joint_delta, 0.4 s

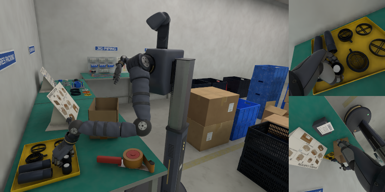R joints 54 21 -18 70 84 -104 145, 621 -112 359, 20 97 -10, -41 -1 -91, 30, tips 56 104 74, 27 144 97, 4 153 102, -18 145 98, -40 121 88. L joints -28 21 44 100 33 -64 37, 275 570 32, 15 -32 -93, -41 -88 24, 42, tips 15 -14 124, 21 -70 126, 4 -73 125, -13 -67 122, -28 -71 109. Torso joints 816. Base. Camera -443 957 625, 51 -81 -30, -84 -55 5

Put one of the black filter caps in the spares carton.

R500500500500500500500499t500500500i501499501m500499501r500500500l499503496 L495504505514507488501481t501475496i500511496m501508498r500501500l500503500 B500500500
